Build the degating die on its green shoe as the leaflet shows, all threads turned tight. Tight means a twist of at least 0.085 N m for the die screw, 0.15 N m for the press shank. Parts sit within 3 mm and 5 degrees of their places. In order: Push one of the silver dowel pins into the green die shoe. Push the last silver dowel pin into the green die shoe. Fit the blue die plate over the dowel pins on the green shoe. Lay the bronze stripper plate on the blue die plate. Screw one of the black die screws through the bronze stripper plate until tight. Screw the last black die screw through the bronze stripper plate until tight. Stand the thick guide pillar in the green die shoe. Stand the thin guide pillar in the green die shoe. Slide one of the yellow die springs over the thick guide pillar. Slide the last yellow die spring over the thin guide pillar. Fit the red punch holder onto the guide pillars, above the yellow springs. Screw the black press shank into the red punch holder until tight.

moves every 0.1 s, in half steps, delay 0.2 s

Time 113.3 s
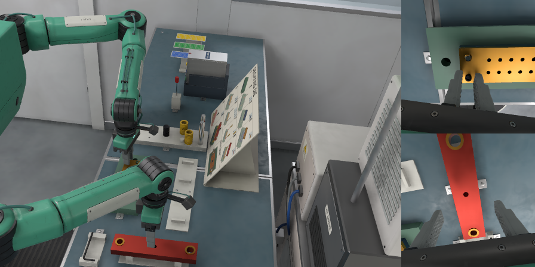C539 R486736429499600500489500401078e412671374 L458754515500600500480500402018e453672604

L496498502500378498500e500512500
L498500502498386498500
L498498502498404498500
L498498502500428500482
L498498502500462500500
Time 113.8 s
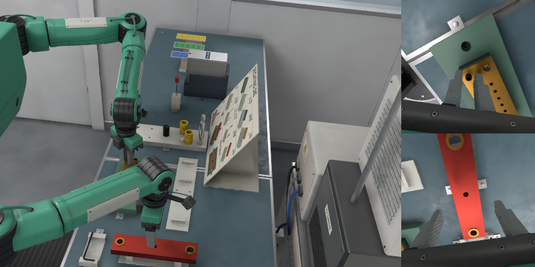C539 R486736429499600500489500401078e412672374 L458754515500600500578500437018e453675605

hold
hold
L496500502500520500500
L498500502500566500500e502488494
L498500502500604502500
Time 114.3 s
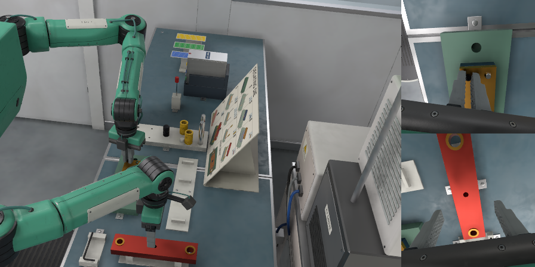C539 R486736429499600500489500401078e412672374 L458754515500600500594500467009e453677605

L498500502500620502500
L498500502502622502500e502492494
L498500502502622500500
L498500502500620500500e502484494
L498500502500622502500
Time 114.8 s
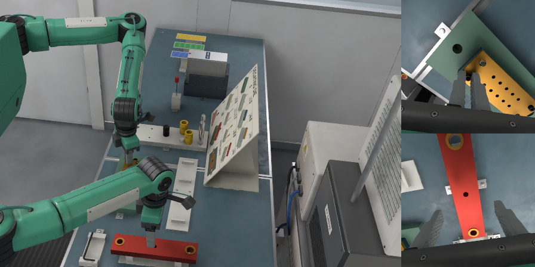C539 R486736429499600500489500401078e412672374 L458754515500600500534500406009e453674604

L498500502502622502500
L498500500502620500500e502494492
L498500500502622500500
L498500500500622500500e502492494
Re506504504 L498500500500622502500
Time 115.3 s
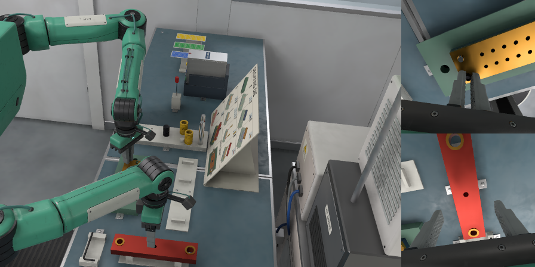C539 R486736429499600500489500401078e412671374 L458754515500600500423500436009e454670603

L498500500500622502500e502490494
Re504508502 L498500500502622502500
L498500500500622500500e502492494
Re504510502 L498500500500622500500
L496500500500622502500e500494498
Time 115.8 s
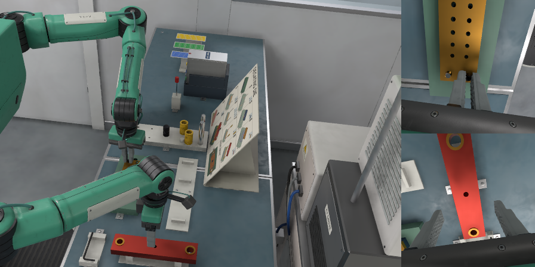C539 R486736430499600500489500401078e412671374 L458754515500600500409500542009e454668603

L496498500500622502500
L496498500502622502500e502492494
L496498500500622500500
L496498502500620500500e500492496
L496498502500622502500
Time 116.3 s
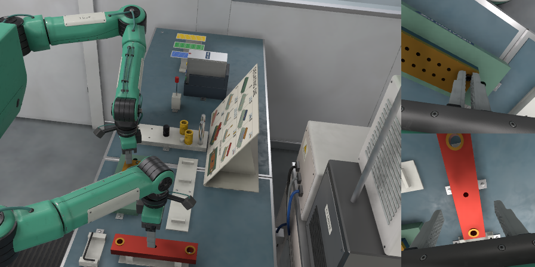C539 R487736429499600500489500401078e412671374 L458754515500600500498500600009e454666602

L496498502502622502500e502496494
L496498502502614502500
L498498502500594502500
L498498502500566502500
L498498502500532500500e500496496
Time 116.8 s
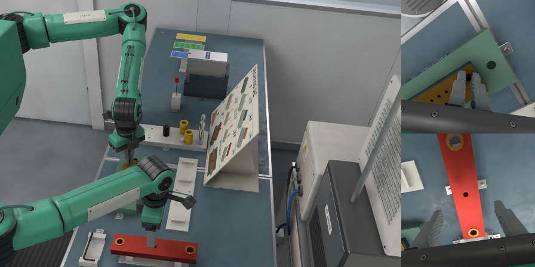C539 R487736429499600500489500401078e412670374 L458755515500600500583500556009e454664601

L498498502500508500500
hold
hold
hold
L498498502500500500510
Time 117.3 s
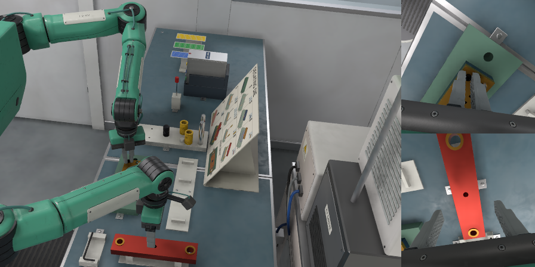C539 R486736429499600500489500401078e412671374 L458755515500600500596500529009e454664601

L498498502500500500509
hold
hold
L498498502500496500500
L498500502500460500500
L498500502500412498500
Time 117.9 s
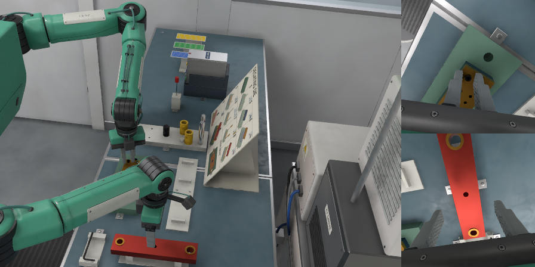C539 R486736429499600500489500401078e412671374 L458754515500600500596500530018e454664601

L498498502500386498500e500506502
L498498502498380498500
L498498500498380498500e500506502
L498498500500378500500
L498498502500378500500e500506500
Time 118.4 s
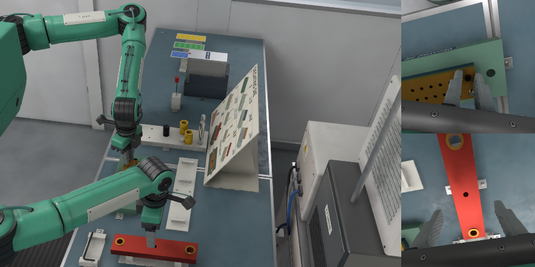C539 R486736429499600500489500401078e412672374 L458755515500600500540500592018e454665602

L498498502500378498500
L498498502500378498500
L498498500498378498500e502508500
L498500502498378498500
L500498502500378498500e500508500
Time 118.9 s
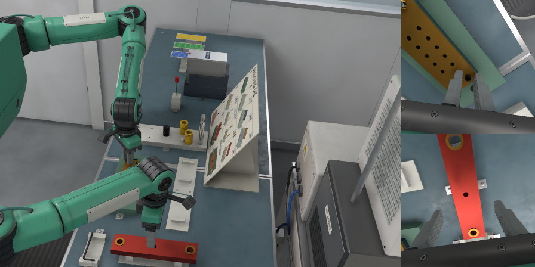C539 R486736429499600500489500401078e412672374 L458754515500600500427500568018e454667603

L498500502500378500500
L498496500498378500500e500508500
L498496500498378498500
L498500502500380498500
L498502502500380500500e502516500
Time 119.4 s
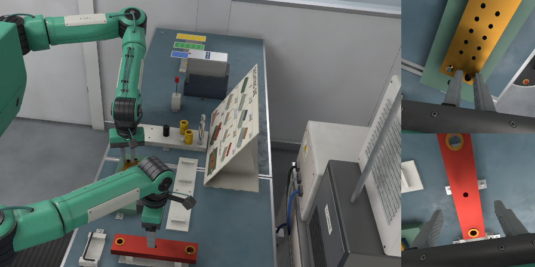C539 R487736429499600500489500401078e412671374 L458754515500600500407500462018e454669603

L500498502498378498500
L498498502498378498500e500508500
L496498502498378498500
L496498500500380500500
L498498500500378500500e500514500
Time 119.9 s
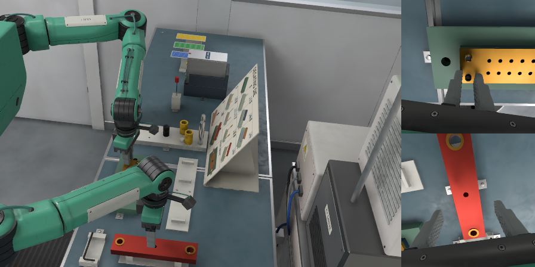C539 R486736429499600500489500401078e412672374 L458754515500600500493500400018e453672604

L498500502498378498500
L498498502498380498500e498514504
L498498502500396500500
L500498500500420500482
L498500500500452498500e500506502
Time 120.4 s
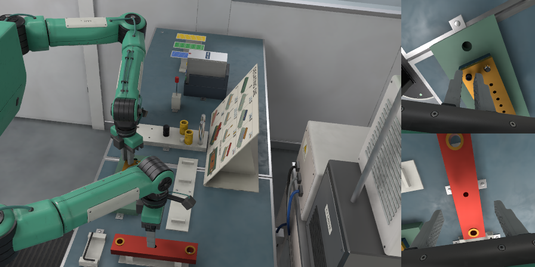C539 R486736429499600500489500401078e412671374 L458754515499600500584501446018e453676605

L498498502500482498500
hold
L498500502500504500500
L498500502500540500500
L498500502500588502500e502488494
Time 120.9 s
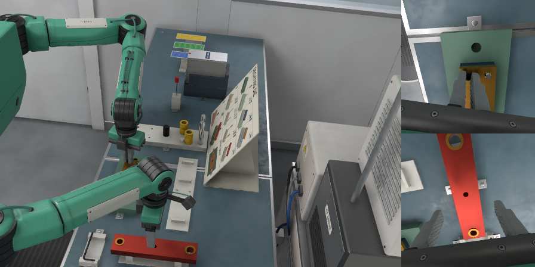C539 R486736429499600500489500401078e412671374 L458754515500600500594500465008e453676605

L498500502500614502500
L498500502500620502500
L498500502500622500500e502488492
L498500502502622500500
L498500502502622500500
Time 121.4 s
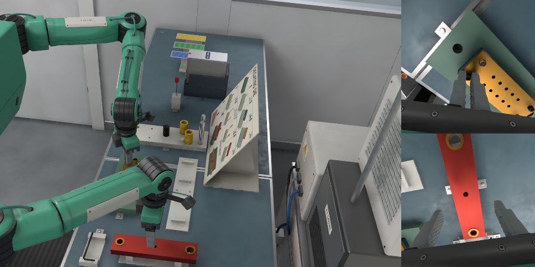C539 R486736429499600500489500401078e412671374 L458754515500600500535500406008e453674605

L498500502502622502500e502494494
L498500500500622502500
L498500500500622502500e502492494
L498500500500620500500
L498500500502622500500e502488492
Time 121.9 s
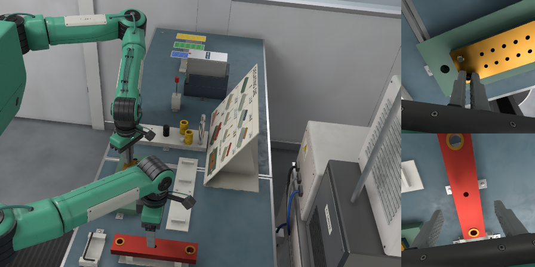C539 R486736429499600500489500401078e412671374 L458754515500600500423500436008e453670604

L498500500502622500500
L498500500500620502500
L498500500500620502500e500496498
L498500500500622502500
L498500500500624500500e502492494
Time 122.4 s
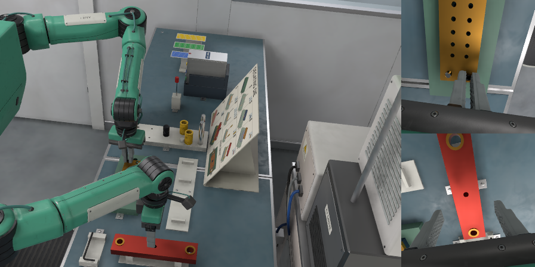C539 R486736429499600500489500401078e412672374 L458754515500600500409500541008e454668603

L496500500500622500500
L496500500500620502500
L496500500502622502500e500496494
L496500500502622502500
L496500502500622500500e500496498
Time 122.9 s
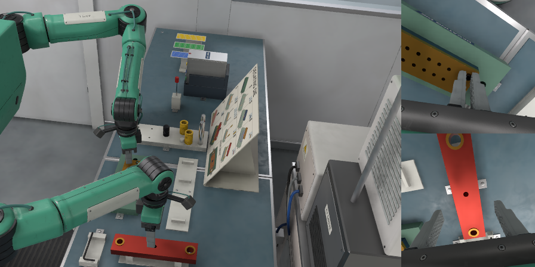C539 R486736429499600500489500401078e412672374 L458754515500600500499500600008e454666602

L496500502500622502500
L496500502500620502500e502496492
L496500502502604502500
L496500502502580502500
L498500502500548500500
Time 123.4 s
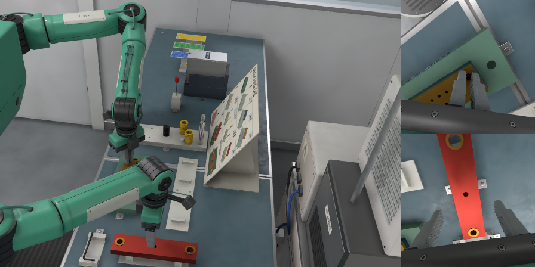C539 R486736429499600500489500401078e412671374 L458754515500600500583500556008e454664601

L498500502500518500500
hold
hold
L498498502500500500510
hold
hold
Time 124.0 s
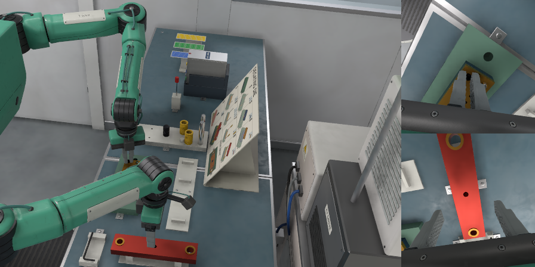C539 R486736429499600500489500401078e412671374 L458754515500600500596500529008e454664601

hold
L498498502500496500500
L498498502500458500500
L498498502498412500500e500504498
L498498502498386498500
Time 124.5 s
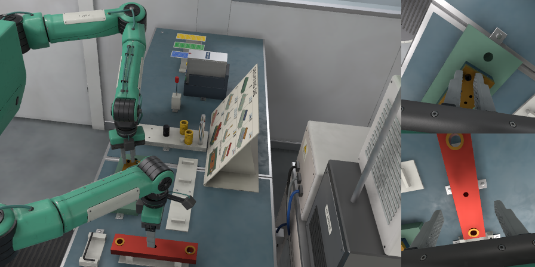C539 R486736429499600500489500401078e412671374 L458755515500600500596500529018e454664601

L498498502500378498500
L498500502500378498500e500508502
L500498500498380498500
L498498500498380498500e500508502
L498496502500378500500
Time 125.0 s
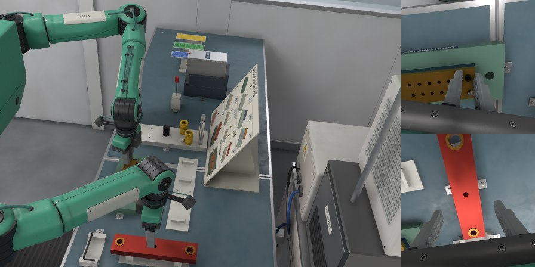C539 R486736429499600500489500401078e412671374 L458755515500600500528500596018e454665602

L498498502500378500500e500506498
L498500502498378498500
L498500502500380498500
L498496502500378500500e502508500
L498498502498378500500
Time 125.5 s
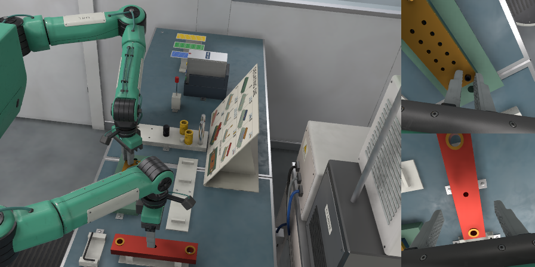C539 R486737429499600500489500401078e412673374 L458755515500600500426500568018e454667603

L498500500498378498500e500510502
L498502502500378498500
L500498500500380498500e502510498
L498498502498380500500
L496498502498378500500e500510502
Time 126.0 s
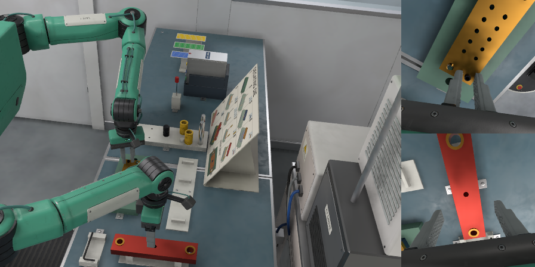C539 R486736429499600500489500401078e412672374 L458754515500600500407500462018e454670603

L498500502500378498500
L498498500500380498500
L498498500498378498500e500508500
L498498502498378500500
L498496502498378500500
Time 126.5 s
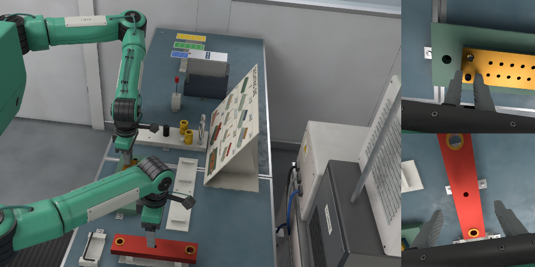C539 R486736429499600500489500401078e412672374 L458754515500600500504500400018e453673604

L498498502500380498500
L498500502500396498500e500510496
L498498500500418500482
L498498500500452500500
L496500502500482500500
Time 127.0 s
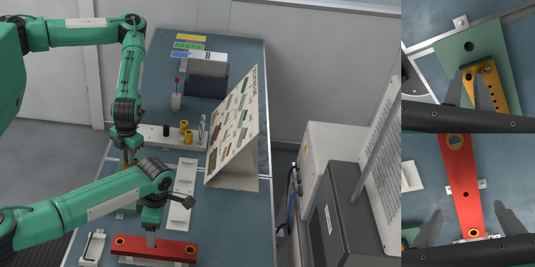C539 R486736429499600500489500401078e412672374 L458754515500600500584500446018e453675605

hold
L496500502498504500500
L498500502500542500500
L498500502500588500500e502490492
L498500502500616502500
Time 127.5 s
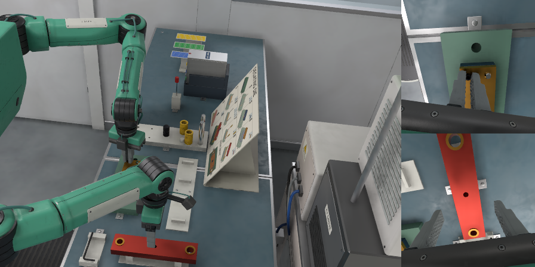C539 R486736429499600500489500401078e412672374 L458754515500600500594500465008e453676605

L498500502502620502500
L498500502502622502500e504486492
L498500502500622500500
L498500502500622500500
L498500502502620502500e502492494
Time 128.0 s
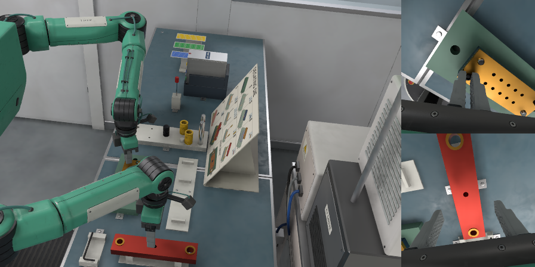C539 R486736429499600500489500401078e412672374 L458754515500600500512500401008e453672604

L498500500502622502500
L498500500502620500500e502492494
L498500500500622500500e502492494
Re506502504 L498500500500622502500
L498500500500622502500e502492494
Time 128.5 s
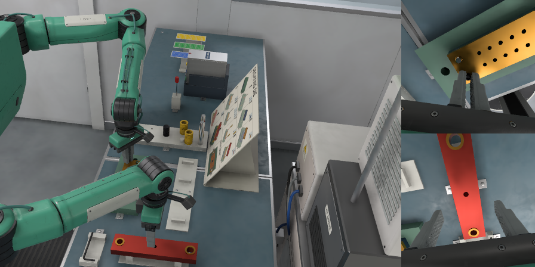C539 R486736429499600500489500401078e412671374 L458754515500600500423500436008e454670603

Re504510502 L498500500500622500500
L498500500500622500500e502490494
Re504510502 L498500500502620500500
L498500500502620502500e502490492
L498500500500622502500
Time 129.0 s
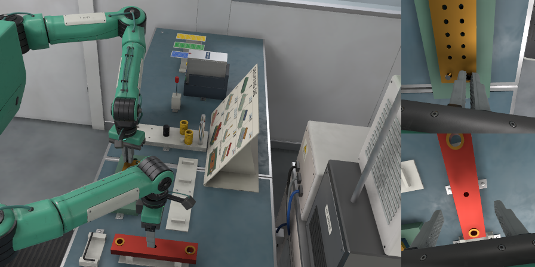C539 R486736429499600500489500401078e412671374 L458754515500600500414500552008e454667602

L498500500500622502500
L498500502500622500500e500492496
L498500502500622500500
L498500502500622502500
L498500502502622502500e502498494
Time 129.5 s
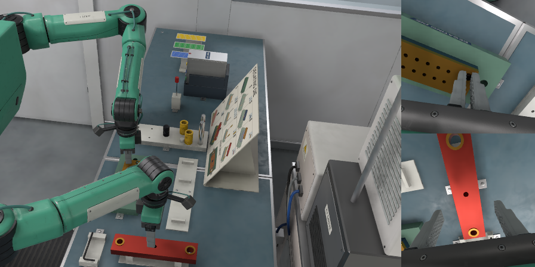C539 R486736429499600500489500401078e412672374 L458754515500600500499500600008e454665602

L498500502502620502500
L498500502500602500500
L498500502500580500500e500496498
L498500502500548500500
L498500502500520500500
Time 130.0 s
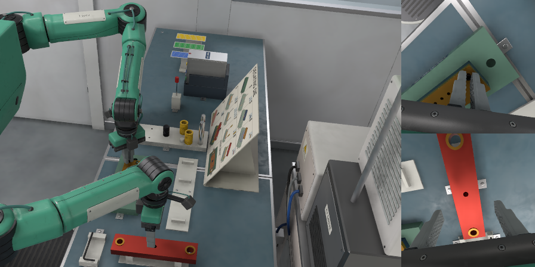C539 R486736429499600500489500401078e412671374 L458754515500600500587500549008e454665601

hold
hold
L498500502500498500510
hold
hold
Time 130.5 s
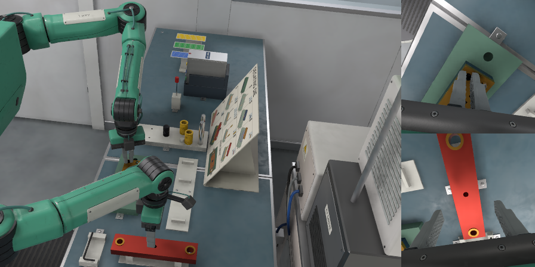C539 R486736429499600500489500401078e412672374 L458754515500600500596500528010e454664601

hold
L498496502500482500500
L498496502500436500500
L498498500500396500500e500506502
L498500502500382498500
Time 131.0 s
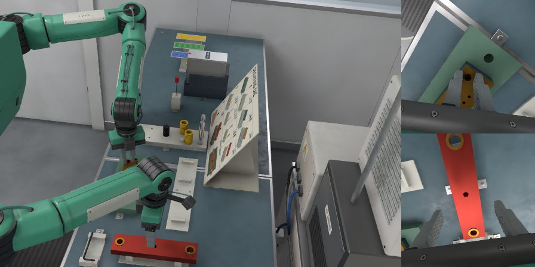C539 R486736429499600500489500401078e412672374 L458754515500600500588500548018e454664601

L498498502500378498500
L498498502498378498500e500506504
L498500502498378498500
L498498500500378498500
L498498500500378500500e502508498
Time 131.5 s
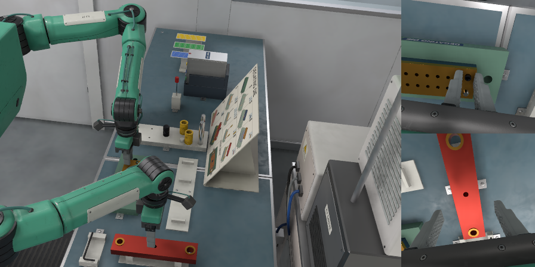C539 R486736429499600500489500401078e412672374 L458754515500600500496500600018e454666602

Re502500502 L500498500498378498500
L498500502500378498500e500508502
L496502504500380500500
L500494502498380498500e500502498
L498498502498378498500
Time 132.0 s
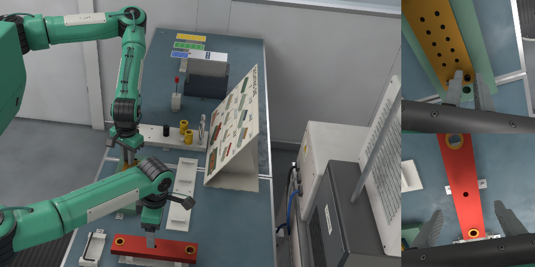C539 R486736429499600500489500401078e412672374 L458755515500600500413500550018e454668602

L498498500500378500500
L498500502500380500500e500510502
L498498502500380498500
L498498502498380498500
L498498500498378498500e500512502
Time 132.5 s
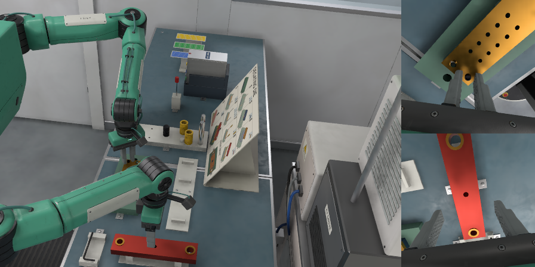C539 R486736429499600500489500401078e412672374 L458754515500600500418500443018e454670603

L498498502500378498500
L498498500500380500500e500512502
L498500500498380500500
L498500502498388498500e500508500
Re502500504 L498498502500410498500
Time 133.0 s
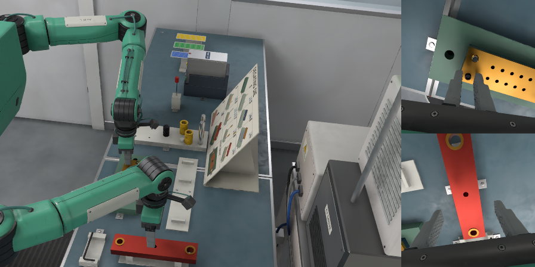C539 R486736429499600500489500401078e412672374 L458754515500600500515500401018e453672604

L498496502500440500482e500506498
L498498500500472500500
L496502502500492500500
L498500502
hold
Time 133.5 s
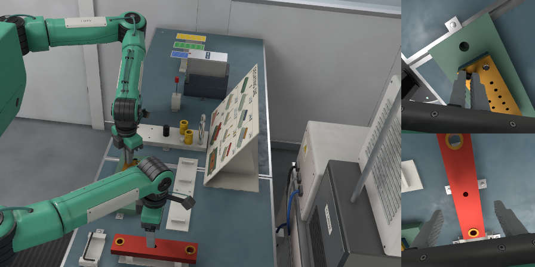C539 R486736429499600500489500401078e412672374 L458754515500600501568501426008e453674604

hold
L498500502500550500500
L498500502500600500500
L498500502500620502500e502488494
L498500502500620502500
L498500502500622502500
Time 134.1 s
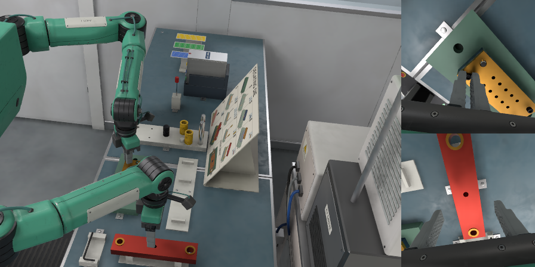C539 R486736429499600500489500401078e412672374 L458754515500600500538500407008e453674604

L498500502500620500500e502494496
L498500500502622500500
Re504502504 L498500500502622500500e502488492
L498500500502622502500
L498500500500620502500e500494498
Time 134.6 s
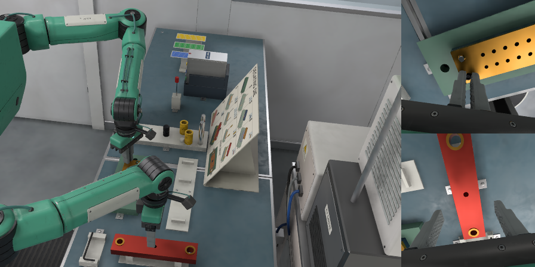C539 R486736429499600500489500401078e412671374 L458754515500600500434500425008e454670604

Re504500504 L498500500500622502500
L498500500500622500500
L498500500500622500500
L498500500500620502500
L496500500500620502500e500498498
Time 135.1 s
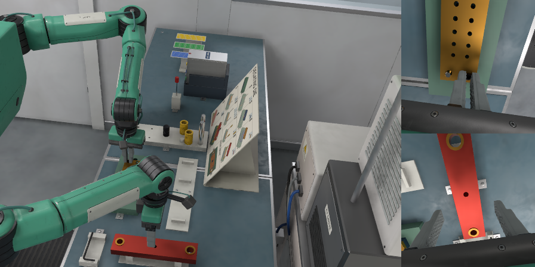C539 R487736429499600500489500401078e412671374 L458754515500600500404500528008e454667602

L496500500500620502500
L496500500500622500500e502494494
L496500500500622500500
L496500502500622502500
L496500502502622502500e500496494
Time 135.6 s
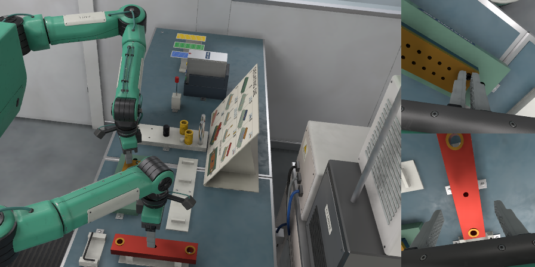C539 R487736429499600500489500401078e412671374 L458754515500600500494500600008e454665602

L496500502502620502500
L496500502502616500500
R498498502 L498498502500470500500e500502500
hold
hold
